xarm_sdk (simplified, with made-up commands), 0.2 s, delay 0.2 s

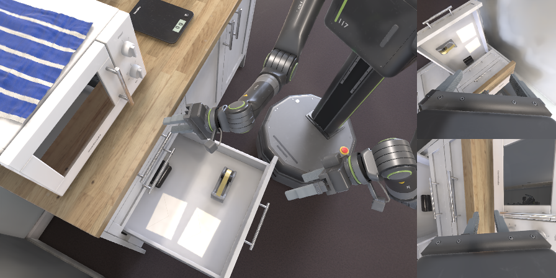R 737 -110 507, 67 -60 -44, 26 -36 89, 34. L 580 235 567, 61 -35 -71, 78 11 62, 110. Camera 883 271 1276, -25 -34 -91, -82 57 1
right.set_servo_cartesian([737.5, -110.0, 506.7, 116.1, -4.9, 45.8])
right.set_gripper_position(262)
left.set_servo_cartesian([579.5, 234.9, 566.9, 138.9, 20.0, 81.6])
left.set_gripper_position(850)

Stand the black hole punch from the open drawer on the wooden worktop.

right.set_servo_cartesian([737.0, -110.1, 471.1, 116.1, -4.8, 45.8])
left.set_servo_cartesian([579.4, 235.0, 530.8, 138.9, 20.0, 81.6])
